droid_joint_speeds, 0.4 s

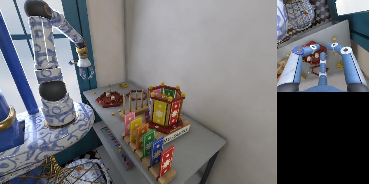R joints -83 11 -33 116 7 55 8, 290 299 175, 0 0 -100, 79 61 0, 21, tips 0 -18 146, 17 9 146, -16 9 147. Torso joints 478. Base. Camera 54 -687 542, 52 72 -46, 81 -58 2

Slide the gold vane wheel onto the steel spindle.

[0.00, 0.01, 0.00, -0.01, 0.01, 0.00, -0.01, 0.85, 0.000, 0.000, 0.000, 0.000, 0.000, 0.000, 0.000, 0.000, 0.000, 0.000, 0.000, 0.120, 0.000]
